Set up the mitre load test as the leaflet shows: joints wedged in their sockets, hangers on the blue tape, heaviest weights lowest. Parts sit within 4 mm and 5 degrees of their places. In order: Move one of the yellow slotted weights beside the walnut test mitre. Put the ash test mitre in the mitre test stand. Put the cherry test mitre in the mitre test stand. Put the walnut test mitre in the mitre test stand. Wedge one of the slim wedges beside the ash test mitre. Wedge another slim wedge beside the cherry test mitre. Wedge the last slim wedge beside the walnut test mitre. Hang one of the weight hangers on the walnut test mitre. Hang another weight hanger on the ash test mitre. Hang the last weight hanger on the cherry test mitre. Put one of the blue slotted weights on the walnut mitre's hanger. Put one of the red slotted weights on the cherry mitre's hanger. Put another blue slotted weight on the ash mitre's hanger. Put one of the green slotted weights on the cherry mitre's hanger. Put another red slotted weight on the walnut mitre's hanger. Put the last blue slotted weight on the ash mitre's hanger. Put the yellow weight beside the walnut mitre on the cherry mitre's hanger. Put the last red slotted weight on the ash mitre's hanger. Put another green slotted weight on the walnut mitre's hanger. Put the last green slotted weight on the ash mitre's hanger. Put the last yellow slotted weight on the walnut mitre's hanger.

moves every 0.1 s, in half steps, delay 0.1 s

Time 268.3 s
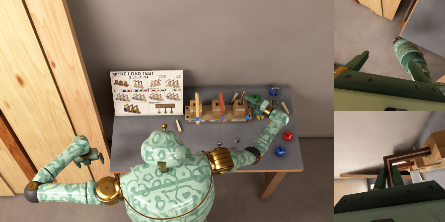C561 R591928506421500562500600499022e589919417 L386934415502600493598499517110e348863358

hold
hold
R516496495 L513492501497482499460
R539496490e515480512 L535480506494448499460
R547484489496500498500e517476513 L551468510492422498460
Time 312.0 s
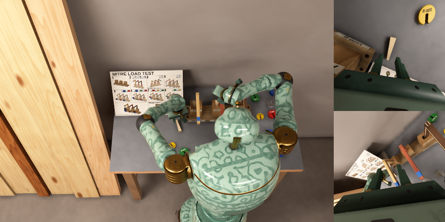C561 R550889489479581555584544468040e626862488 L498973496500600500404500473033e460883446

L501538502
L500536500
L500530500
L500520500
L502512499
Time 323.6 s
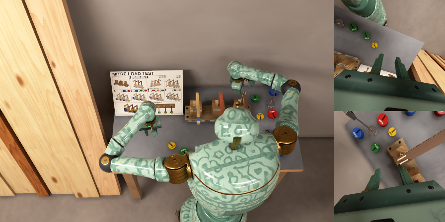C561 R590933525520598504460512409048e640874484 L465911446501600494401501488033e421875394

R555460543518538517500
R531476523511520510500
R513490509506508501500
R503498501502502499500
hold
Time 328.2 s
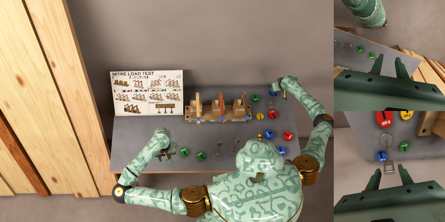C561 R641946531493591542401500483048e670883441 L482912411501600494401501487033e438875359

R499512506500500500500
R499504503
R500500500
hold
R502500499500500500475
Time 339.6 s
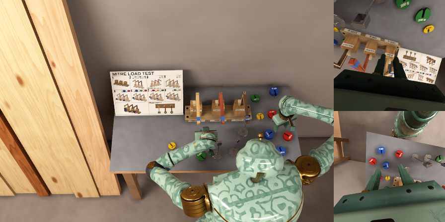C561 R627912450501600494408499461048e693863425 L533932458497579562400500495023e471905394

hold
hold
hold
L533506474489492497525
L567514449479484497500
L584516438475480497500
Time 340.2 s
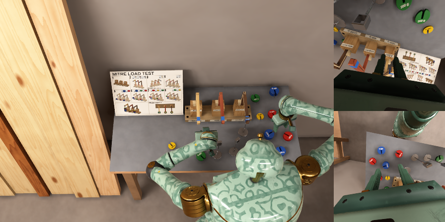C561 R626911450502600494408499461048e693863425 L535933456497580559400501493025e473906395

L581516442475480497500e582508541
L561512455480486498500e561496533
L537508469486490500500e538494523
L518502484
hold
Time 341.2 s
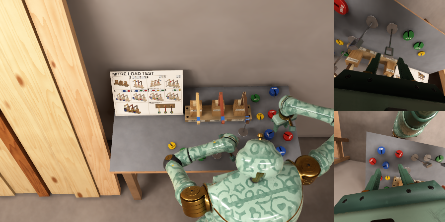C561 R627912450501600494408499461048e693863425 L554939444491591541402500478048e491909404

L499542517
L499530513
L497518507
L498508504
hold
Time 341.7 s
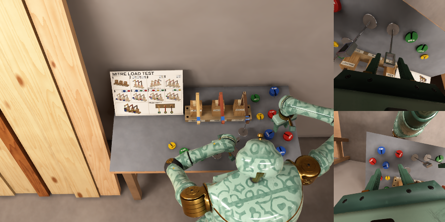C561 R627912450501600494408499461048e693863425 L553948448490591541403500477048e492913400

hold
L500498500500500500475
hold
hold
hold
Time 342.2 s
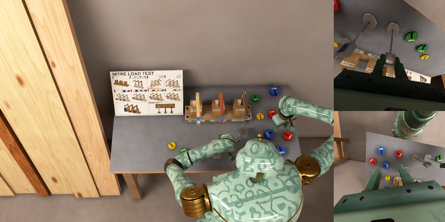C561 R627912450501600494408499461048e693863425 L553948448490591541403500477027e492913400

L499500498500500500495
hold
hold
hold
L500480500
L496462500500502500500
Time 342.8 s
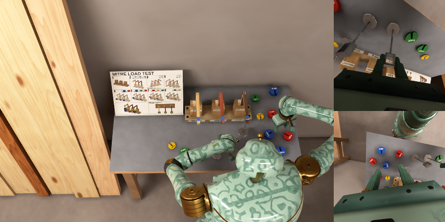C561 R627912450501600494408499461048e693863425 L553948448490591541403500477027e492913400

L482452509500506500500
L461456517500510500500
L436458530500514500500
L416462539500520500500
L411464542500522500500
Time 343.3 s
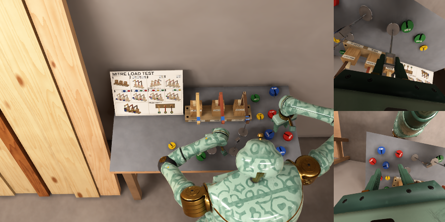C561 R627912450501600494408499461048e693863425 L543937453494591541401500486027e485908401

L412466541503520501500
L432474531501516502500
L456482520501510502500
L480490510
hold
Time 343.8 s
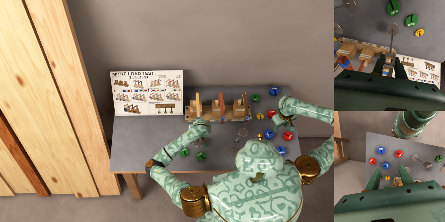C561 R627912450501600494408499461048e693863425 L526930461500591542400500501027e471902396

L501498497500500500500
L501498497
L501498502
L503498517
L505498530499500498500
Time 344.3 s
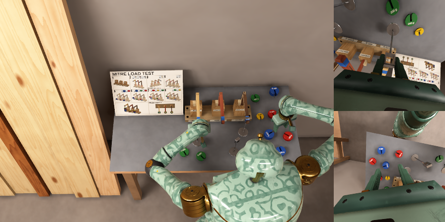C561 R627912450502600494408499461048e693863425 L526930461500591542400500501027e470902396

L504498533
L504498526
L503498519
L500498519
L499498522
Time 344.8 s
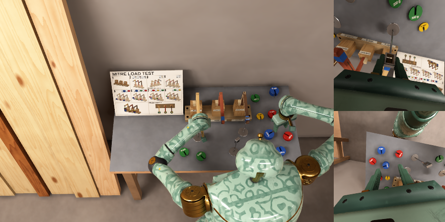C561 R627912450502600494408499461048e693863425 L527930469501591541400501501027e474901399

L500498523e517502508
L500498523
L501500521
L500504514
L500506507
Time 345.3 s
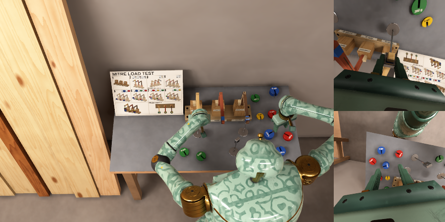C561 R627912450502600494408499461048e693863425 L526931475501591542400501501027e477901402

L500504500
hold
hold
hold
L499500498500500500521
hold
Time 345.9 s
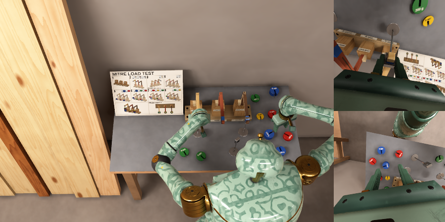C561 R627912450501600494408499461048e693863425 L526931475501591542400501501027e478902402

L500500500
hold
R477512498507496503500 L500488493
R439534496517490508500 L498464482
R409550494526484515500 L490452469497500499500
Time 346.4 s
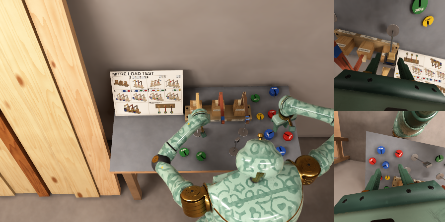C561 R625912450501600496408499460048e692863425 L527931475501591542400501501048e478902402

R397554494528482518500 L478454454493500500500
R397554494528482518500 L461464437487500501500
R397552494530482517500 L443472420481500500500
R397552494530482517500 L430480407477500500500
R399550493528484518500 L424482401474500500500
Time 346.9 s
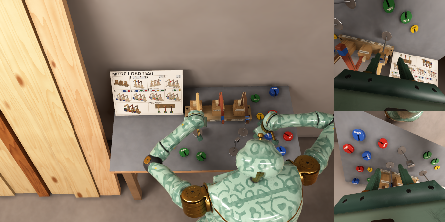C561 R600927448487597518415499447048e680875436 L519920461501594535400501501048e466894398

R416542494524486516500 L423482400474500500500
R439530493516490511500 L425484399474500500500e433460431
R465516496511494507500 L423482397474500500500
R485506498 L425482399474502500500
L424482401474502500500
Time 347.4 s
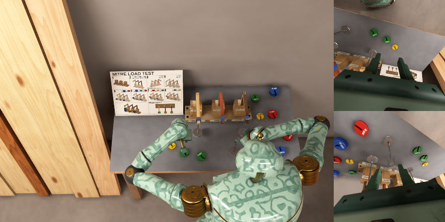C561 R581936447474591533422500438048e667888441 L500916435502599515400502501048e448883380

L424482401472500501500
L436484417477500500500
L455488439483500499500
L475494464488500500500
hold
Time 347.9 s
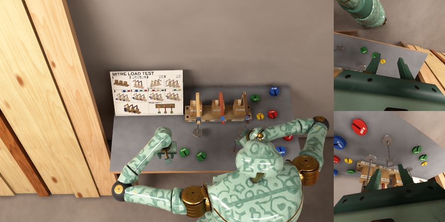C561 R581937447474591533422500438048e667888441 L483912413502600496400502502048e438872360

L498500497
L499500498
hold
R497508502500496500500
R489522509500492500500
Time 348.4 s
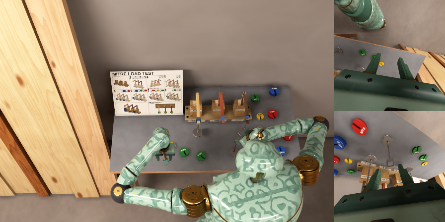C561 R581937447474591533422500438048e667888441 L482912411502600493400502502048e438872358

R485532514498490501500
R483536515500490500500
R484534512500494500500
R488530510
R493524507
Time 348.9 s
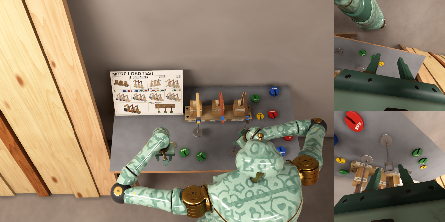C561 R577944450472591531426500432048e665893440 L482912411502600493400502502048e438872358

R496516505
R497508502
hold
hold
R502498499500500500475
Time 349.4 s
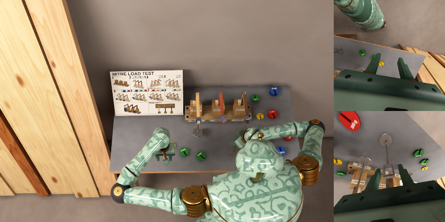C561 R575948451472591531426500432048e664895439 L482912411502600493400502502048e438872358

hold
hold
R500500500
hold
R500500500500500500495
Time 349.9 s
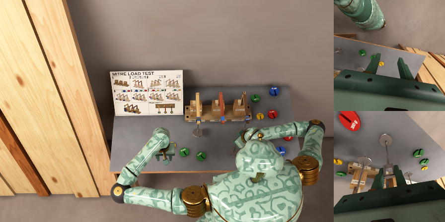C561 R576948451471591531426500432027e664895439 L482912411502600493400502502048e438872358

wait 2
R500480500
R498460501500504500500
R486450509503516501500
R474454514503532501500
R458456524500550500500
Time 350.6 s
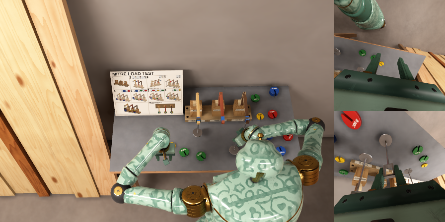C561 R575942452473591532423500436027e662892442 L482912411502600493400502502048e438872358

R447460529500564500500
R444462531503568501500
R446462527503566501500
R461470520501552502500
R474480512501534502500
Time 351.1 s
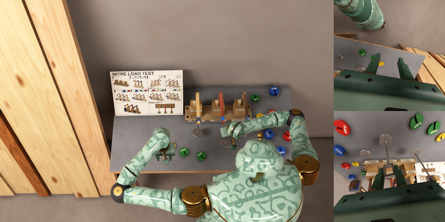C561 R562932459494591541401501485027e636885451 L481912411502600493400502502048e438872359

R489488505501516502500
hold
R502498499501500502500
hold
hold
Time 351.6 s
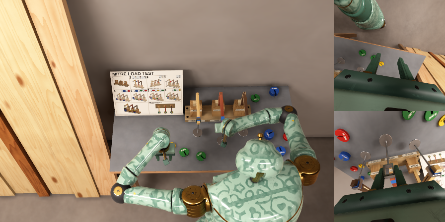C561 R559930460500591542400500500027e630881452 L482912411502600493400502502048e438872358

R499502517497502499500
R499504532496502500500
R498504534
R501502528498500501500
R501500521
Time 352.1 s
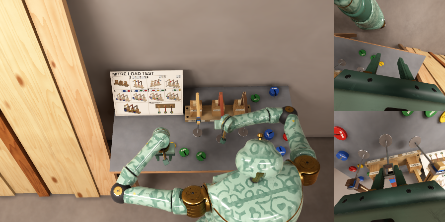C561 R558931465500592540400499501027e630882452 L482912411502600493400502502048e438872358

R501498521
R500498523
R502498525
R500500523
R501500521
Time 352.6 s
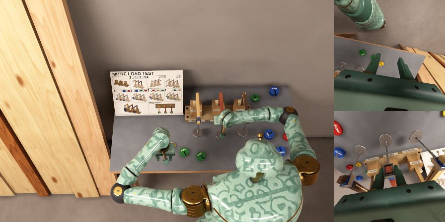C561 R558931472500592540400499501027e631883452 L482912411502600493400502502048e438872358

R501504513
R501506506
hold
hold
hold
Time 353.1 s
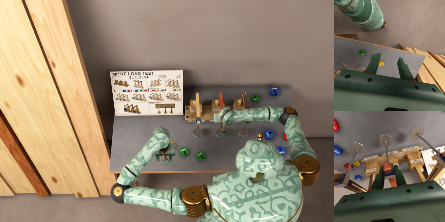C561 R558932475500592540400499501027e631884451 L482912411502600493400502502048e438872358

R500502500500500500521
hold
hold
hold
R500486493
R503462482
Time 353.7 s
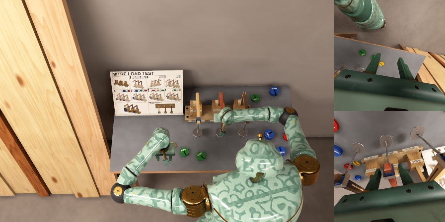C561 R558932475500592540400499501048e631884451 L482912411502600493400502502048e438872358

R514448473497492492500
R531450471496476482500
R555462470493460467530
R577474468490444454500
R590486467488434446500e543472501
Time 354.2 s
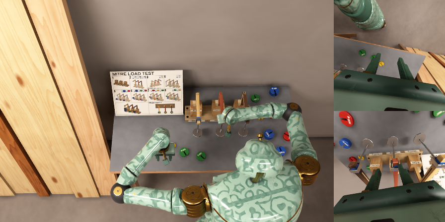C561 R564922469505592538402511485048e634875453 L482912411502600493400502502048e438872358

R596498468487432445500e546484497
R597516470487432445500e543492494
R594532469487432445500e542498492
R594550469487430445500e543508490
R594566469488430444500e540514489
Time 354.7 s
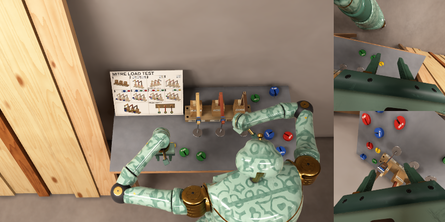C561 R588924461525589539442546432078e646871453 L482912411502600493400502502048e438872358

R594576469488432444500e536520487
R591578471487432445500e536532482
R592582470487432445500
R591580471488432446500
R589580472489432445500
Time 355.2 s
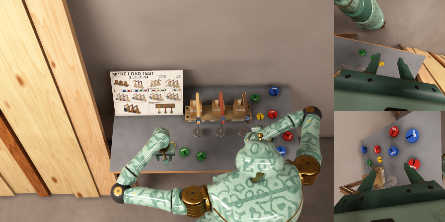C561 R613943454538577551518548414078e658879448 L482912411502600493400502502048e438872358

R588580471489432445500
R586580472489432448500e556534453
R583578474487434449500e556528450
R568566476490444457500e547524454
R548546482493460469500e531516466
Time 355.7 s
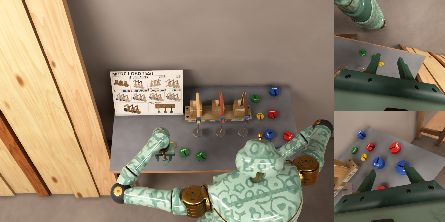C561 R636965448536565568581515443078e673891436 L482912411502600493400502502048e438872358

R527526490497476483500e517506482
R510510496499490494500
R502502499
R500498500500500500500
hold
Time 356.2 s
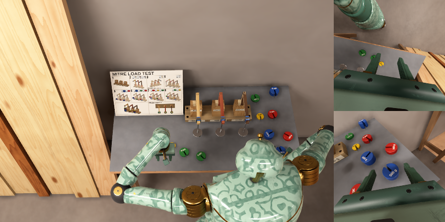C561 R642972445531562572592500461078e677893431 L482912411502600493400502502048e438872358

R502510503
R502532511e497514495
R505546516e497522488
R507546515e497522488
R506538513e498518489
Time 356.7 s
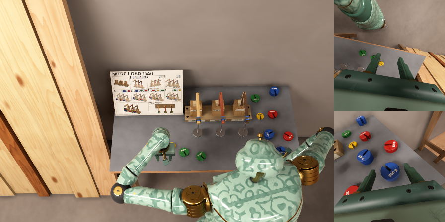C561 R643979448531561573592499461078e676896430 L482912411502600493400502502048e438872358

R503526508e502514492
R502514503
hold
hold
hold
R500498500500500500460
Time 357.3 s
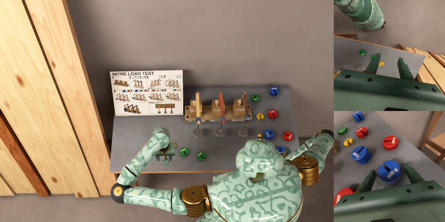C561 R644984449531562572592500461078e676899428 L482912411502600493400502502048e438872358

R500500500500500500460
R500500500500500500460
R500500500501500502490
R500500500501500502490
R500500500500500500490
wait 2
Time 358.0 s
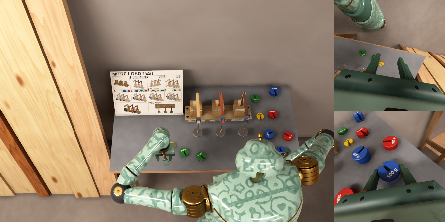C561 R644983449531562572592500461056e676899428 L482912411502600493400502502048e438872358

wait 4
R502502499
hold
hold
R497480499e515494490
R491458501e525488484
R465448508503504501500
R434452511503510501500
R399458516502514499500
